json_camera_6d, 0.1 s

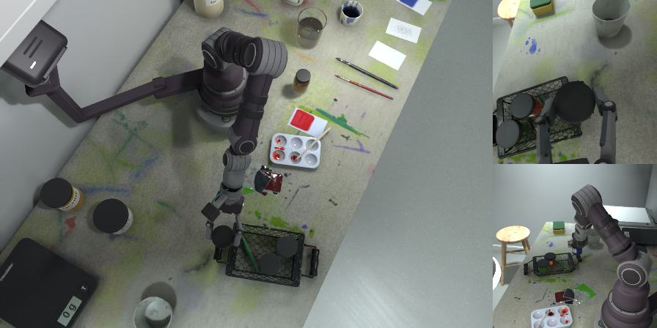R -48 151 788, -16 85 51, -97 -22 6, 47. Camera 913, 1 -30 -95
{"arm": {"position": [-0.048, 0.151, 0.788], "rotation": [-0.162, 0.485, -0.859, -0.973, -0.223, 0.057], "gripper": 0.047}}

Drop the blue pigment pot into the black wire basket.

{"arm": {"position": [0.002, 0.155, 0.791], "rotation": [-0.059, 0.503, -0.862, -0.997, -0.081, 0.022], "gripper": 0.036}}
